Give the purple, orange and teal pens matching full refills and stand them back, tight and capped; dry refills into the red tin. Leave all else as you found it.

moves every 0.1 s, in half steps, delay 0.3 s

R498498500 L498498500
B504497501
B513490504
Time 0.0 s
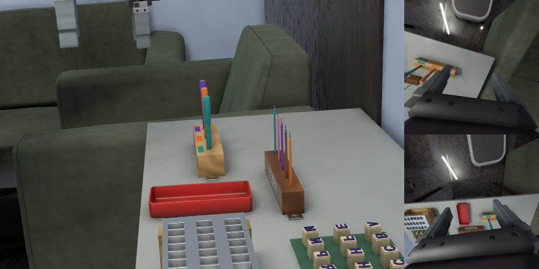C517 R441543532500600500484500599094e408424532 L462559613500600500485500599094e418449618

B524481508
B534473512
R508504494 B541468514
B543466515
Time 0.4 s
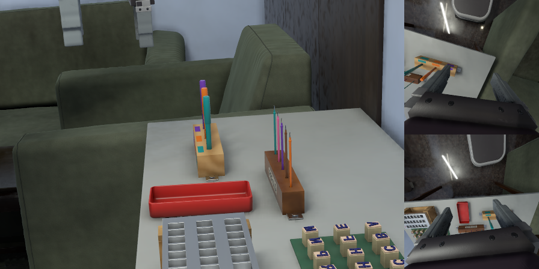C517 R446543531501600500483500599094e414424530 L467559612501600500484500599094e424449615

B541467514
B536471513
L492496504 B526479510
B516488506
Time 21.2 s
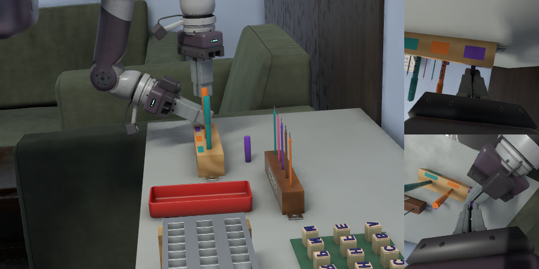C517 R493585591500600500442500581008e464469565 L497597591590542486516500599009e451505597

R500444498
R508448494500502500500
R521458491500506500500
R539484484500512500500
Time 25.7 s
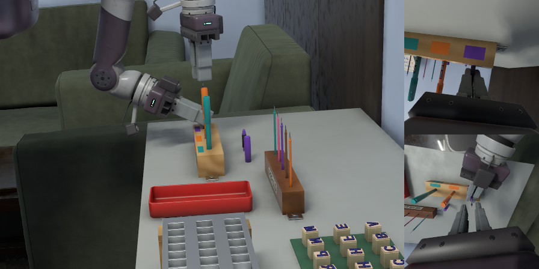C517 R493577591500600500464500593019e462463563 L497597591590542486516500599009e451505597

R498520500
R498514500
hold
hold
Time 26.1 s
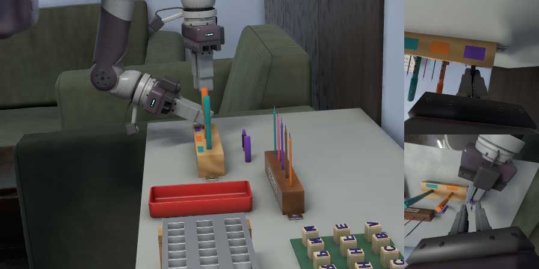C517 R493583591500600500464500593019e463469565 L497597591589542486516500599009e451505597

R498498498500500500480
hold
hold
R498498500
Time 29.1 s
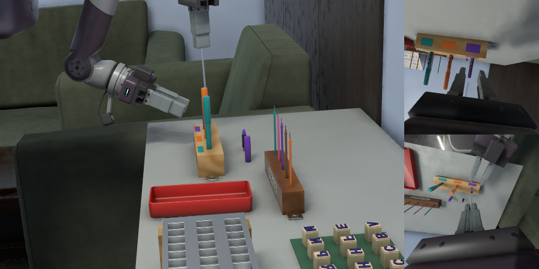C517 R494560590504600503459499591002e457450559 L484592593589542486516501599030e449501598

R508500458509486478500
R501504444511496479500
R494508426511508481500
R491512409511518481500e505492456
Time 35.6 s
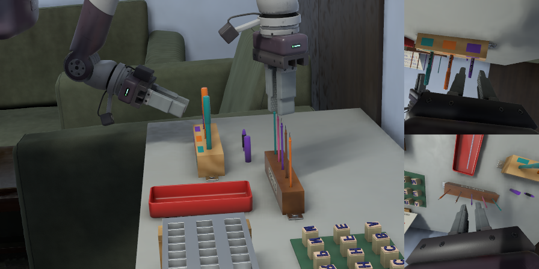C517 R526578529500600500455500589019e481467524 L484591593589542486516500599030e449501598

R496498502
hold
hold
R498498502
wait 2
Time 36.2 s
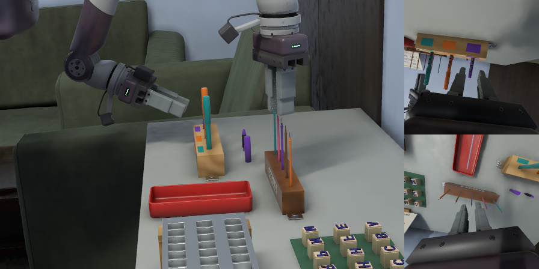C517 R526578529500600500455500590019e481467524 L484591593589542486516500599030e449501598

R498502500
R498506500
R500514502
R500524502
R498528500
R498528500
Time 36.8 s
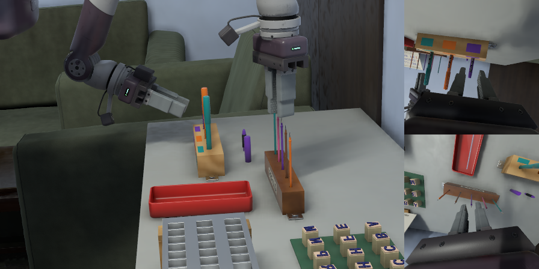C517 R526580529500600500455500590019e482469524 L484591593589542486516500599030e449501598

R498522500
R498512500
R498504502
hold
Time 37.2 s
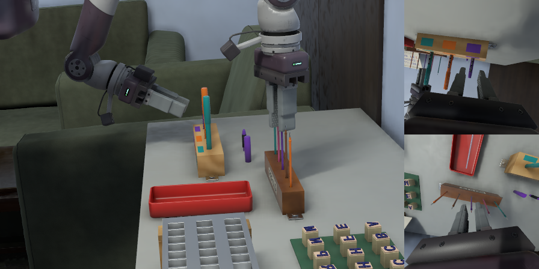C517 R527586529500600500455500590019e483474524 L484591593589542486516500599030e449501598

hold
R498498500500500500480
hold
hold
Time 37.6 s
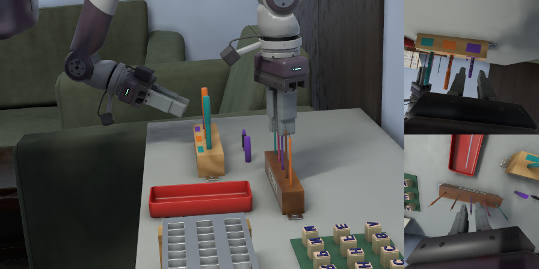C517 R526587529500600500455500590019e483475524 L484591593589542486516501599030e449501598

hold
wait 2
R498488500
R498478500
R498464502
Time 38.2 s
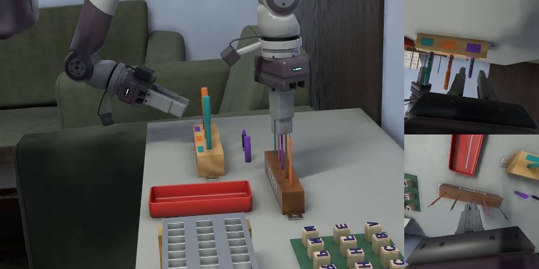C517 R527587529500600500455500590002e483475524 L484591593589542486516500599030e449501598

R496450502
R498432502500496500500
R496424504500494500500
R491428518500490502500
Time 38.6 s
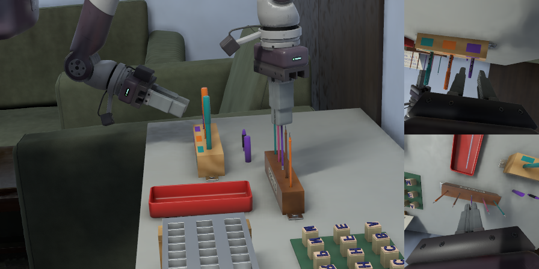C517 R527580529500600500455500590002e482469524 L484591593589542486516500599030e449501598

R484440537500486502500
R476460563500484500500
R469478584500482500500
R465486594500482500500
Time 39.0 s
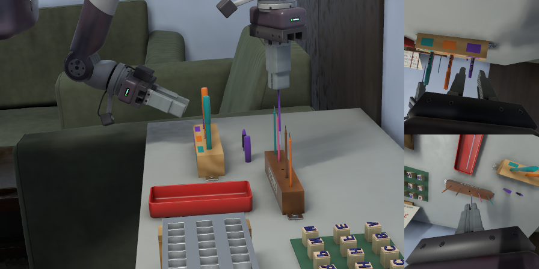C517 R525565533500600500449500586002e477457526 L484591592589542486516500599030e449501598

R464490596500482500500
R464490598500480500500
R464490596502480502500
R464490596502480502500
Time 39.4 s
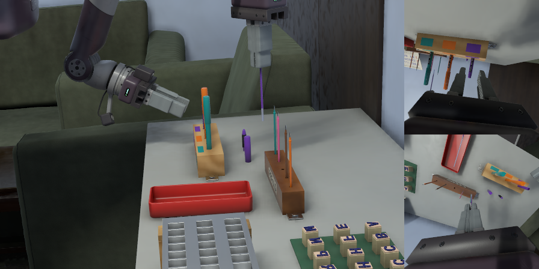C517 R518561553501600499437501578002e472453538 L484592593589542486516501599030e449501598

R462492596502480500500
R463492594502480500500
R459492588500480500500
R452494569500480500500
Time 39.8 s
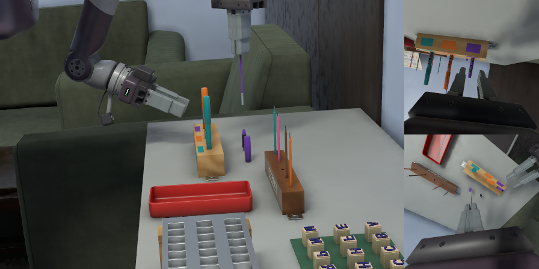C517 R510559574500600500426500568002e467453549 L484592593589542486516501599030e449501598

R445498547502480500500
R448504525502482500500
R455508509500486500500
R472508504500490502500
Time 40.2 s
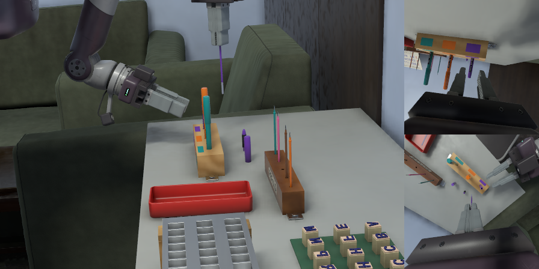C517 R500559590500600499417501555002e460453558 L484592593589542486516501599030e449501598

R488506501500494502500
R496504500
hold
hold
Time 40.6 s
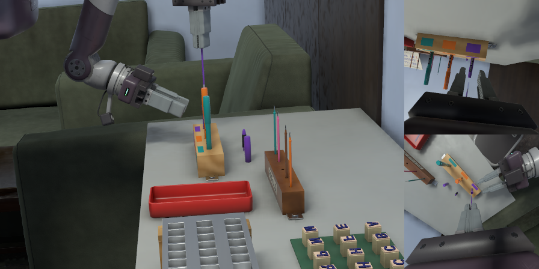C517 R493560592500600499412500548002e458452560 L484591593589542486516501599030e449501598

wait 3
R498500498
hold
R498498498
hold
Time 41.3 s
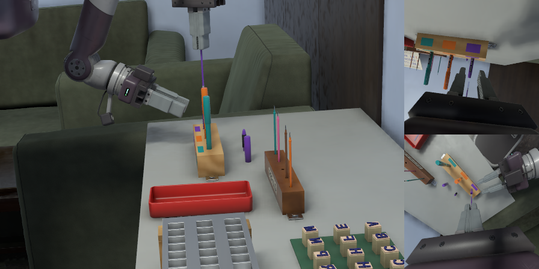C517 R493561592500600499412500548002e458452560 L484591593589542486516501599030e449501598

hold
R498500500
R498502500
R498506500
R498508498
R498508498
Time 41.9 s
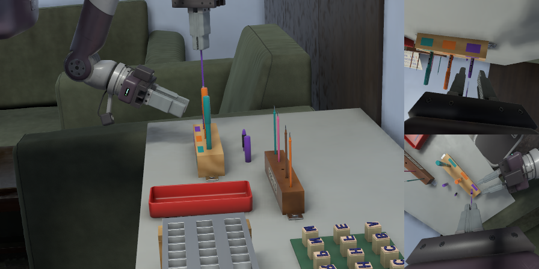C517 R493561592500600499412500548002e458452560 L484591593589542486516501599030e449501598

R498510500
R498508500
R496504498
hold
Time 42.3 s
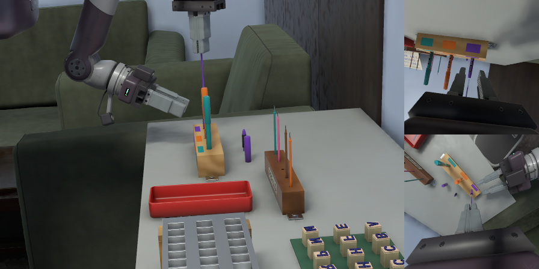C517 R493563592500600499412500548002e459454561 L484591593589542486516501599030e449501598

hold
hold
R500510500
R500524500
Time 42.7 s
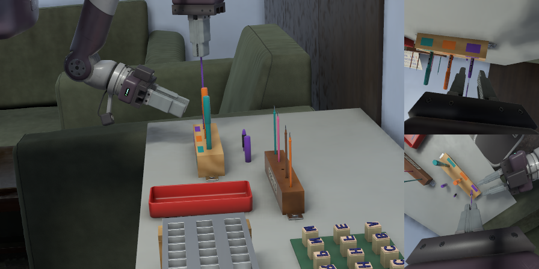C517 R493564591500600499412500548002e459454561 L484591593589542486516501599030e449501598

R498542500
R498556500
R498562500502498498500
R498558498
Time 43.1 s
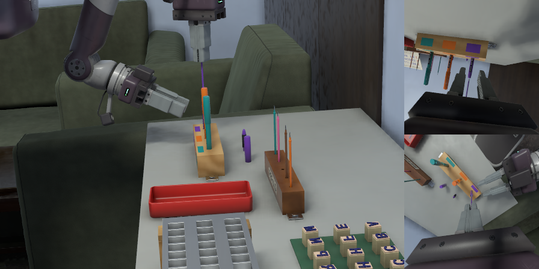C517 R493570592499600499412500548002e460459562 L484591593589542486516501599030e449501598

R498544498
R498528500
R498516500
hold
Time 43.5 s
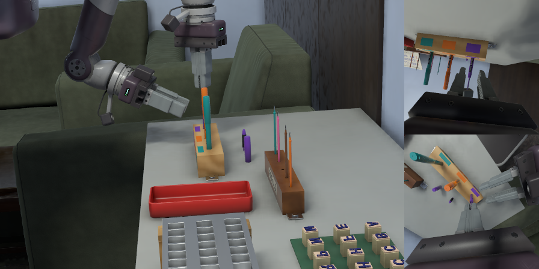C517 R493583592500600500412500548002e463468564 L484592593589542486516501599030e449501598

R498502498
hold
hold
R498498500
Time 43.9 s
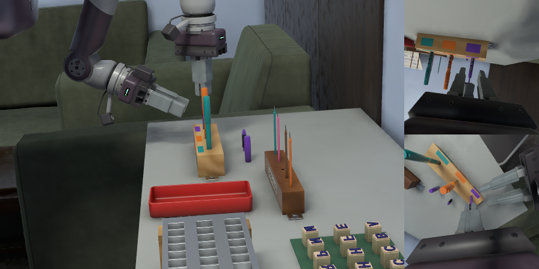C517 R493585592500600500412500548002e463470565 L484591593589542486516501599030e449501598

hold
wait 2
R500498498500500500525
hold
R498490500
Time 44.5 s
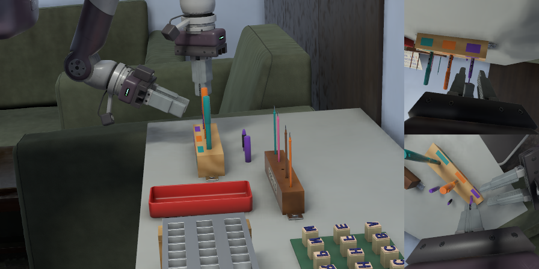C517 R493585592500600500412500548002e463470565 L484592593589542486516501599030e449501598

R498478500
R502462496 L502502498
R510452493 L508508496
R529460486 L516516495
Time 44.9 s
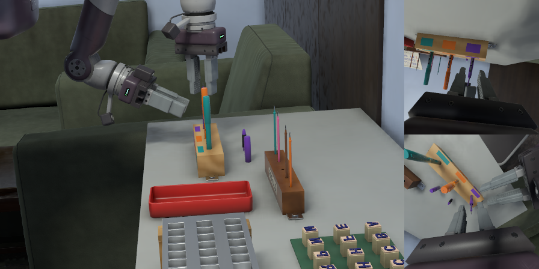C517 R493582592500600500412500548027e463468564 L484592593589542486516501599030e449501598

R547482479 L526522495
R553516477 L530520494
R553544479 L530514494
R543566482 L530506494
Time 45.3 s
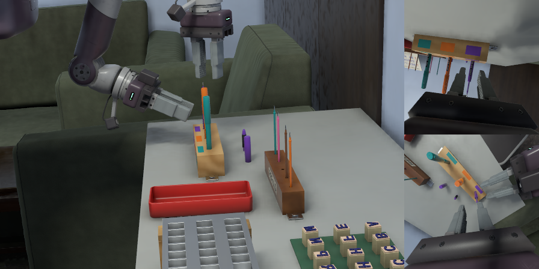C517 R500575589500600500412500547027e465464561 L488595592590542486516501599030e449504598

R533576486 L526500493
R523576489 L518498495
R516566493 L510498497
R508546494 L504498498
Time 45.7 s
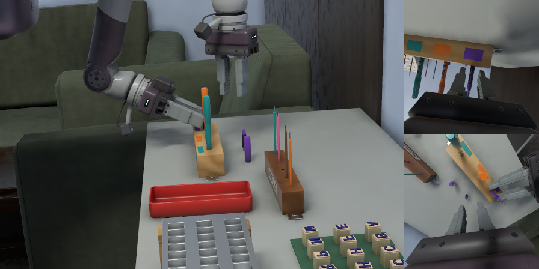C517 R509586585499600500412500548027e470474559 L495597591590542486516500599030e450505597

R502528496
R498512500
hold
R498498500
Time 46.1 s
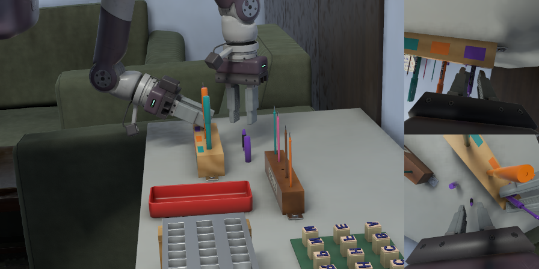C517 R513599584500600500412500548027e474490558 L497597590589542486516500599030e451505597

L498498500502500500470
hold
hold
hold
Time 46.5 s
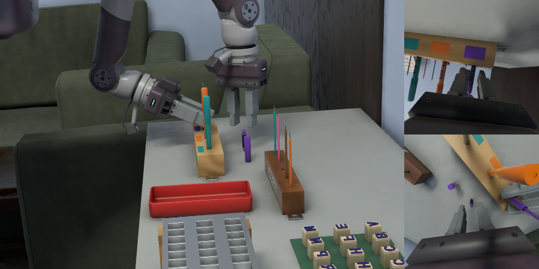C517 R513600584500600500412500548027e474490558 L497597591589542486516500599030e451505597

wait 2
R498502500
R498508500
R500518500
R500526500
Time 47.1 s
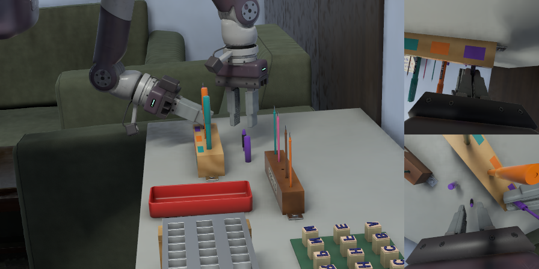C517 R513600584500600500412500548027e474491558 L497597591589543486516500599009e451505597

R498532500
R498532500
R498524500
R498514500
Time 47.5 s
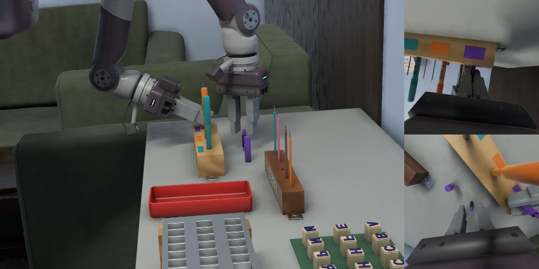C517 R513605584500600500412500548027e474495558 L497597591589543486516500599009e451505597

hold
R498500498
hold
R498498500500500500472
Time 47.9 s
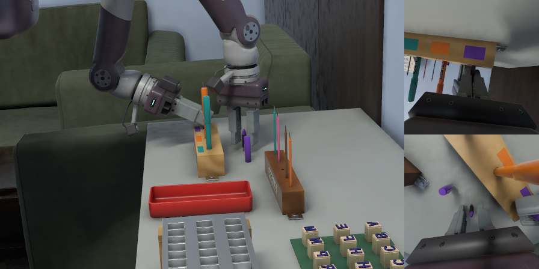C517 R513610584500600500412500548027e473501558 L497597591589543486516500599009e451505597

R498498500
hold
hold
hold
hold
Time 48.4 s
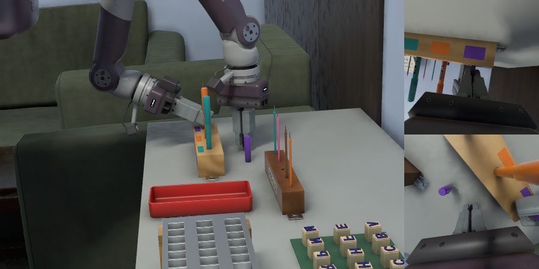C517 R513610584500600500412500548008e473501558 L497597591589543486516500599009e451505597

R498486500
R498468500
R496444500
R492424500
R486410503
R478404507
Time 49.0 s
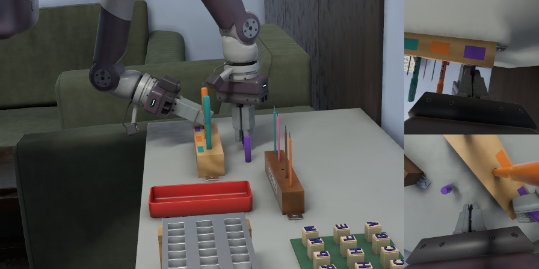C517 R513606584500600500412500548008e474494558 L497597591589543486516500599009e451505597

R471400510
R465404512
R453422517
R443444521500502502500
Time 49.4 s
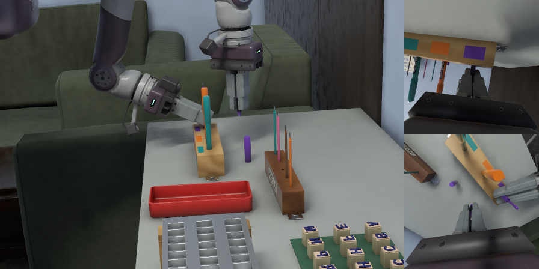C517 R510588585501600500412501548008e471479559 L497597590589543486516500599009e451505597

R443474521
R449496519
R467508512
R486510505
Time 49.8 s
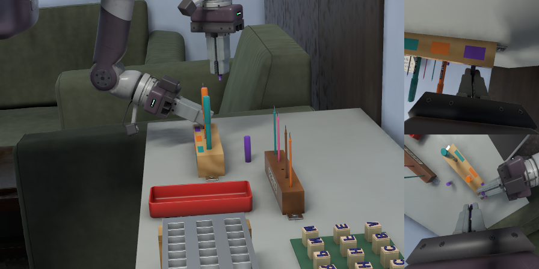C517 R499571589501600500412501548008e462460560 L497597591589543486516500599009e451505597

hold
hold
R498498500
hold
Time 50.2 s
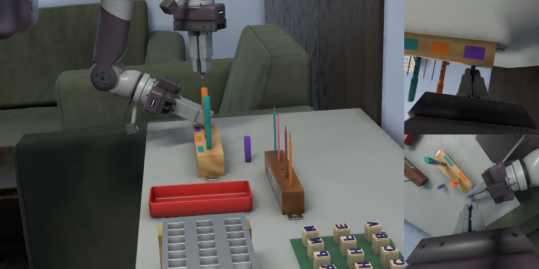C517 R493573592500600500412500548008e461461562 L497597591589543486516500599009e451505597

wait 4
R498502498
R498504498
R498508498
R498512500
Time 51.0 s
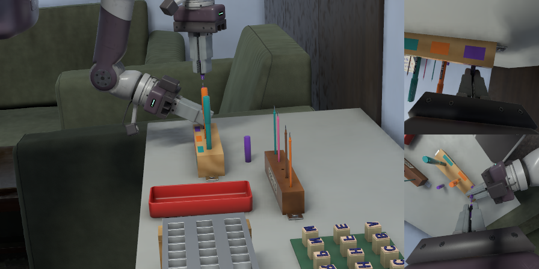C517 R493573592500600500412500548008e461461562 L497597591589543486516500599009e451505597

R498516500
R498516498
R498512498
R498506500
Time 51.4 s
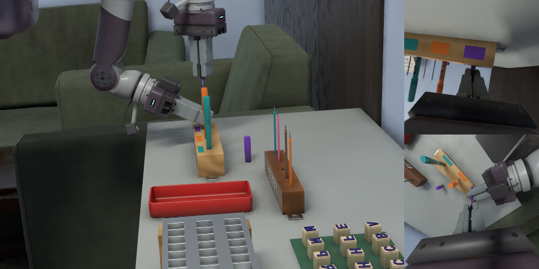C517 R493575592500600500412500548008e461463563 L497597591589543486516500599009e451505597

hold
hold
hold
R498504498
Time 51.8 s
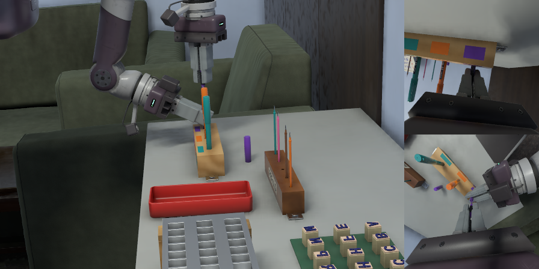C517 R493578592500600500412500548008e462465563 L497597591589543486516500599009e451505597

R498512498
R498520500
R498524500
R498522500
R500518500
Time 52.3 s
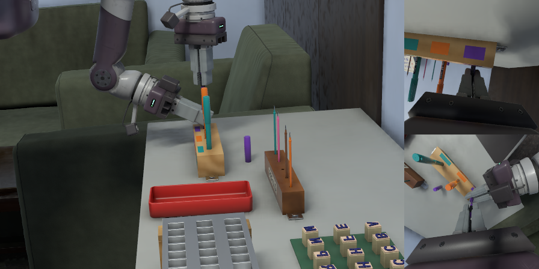C517 R493580591500600500412500548008e462467564 L497597591589543486516500599009e451505597

R498510498
R498504498500500500510
R498502498500500500507
hold
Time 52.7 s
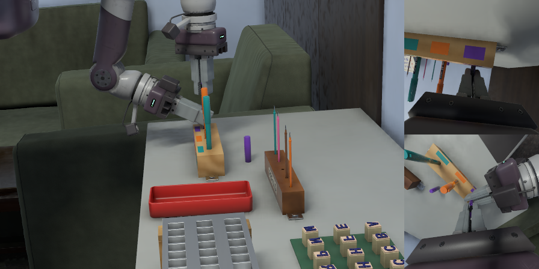C517 R493585592500600500412500548008e463470564 L497597591589543486516500599009e451505597

hold
hold
R498500500
R498504500500500500485
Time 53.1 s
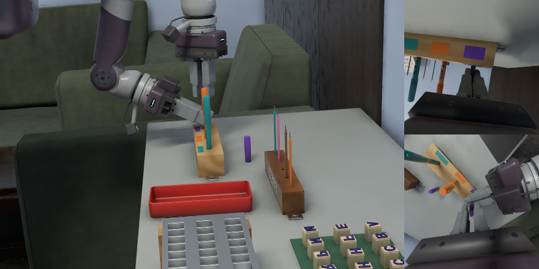C517 R493586591500600500412500548015e463471564 L497597591589543486516500599009e451505597

R498502498500506500500
R498502498500518500500
R498502498500550500500
R498502498500582500500
R498502500500600498500
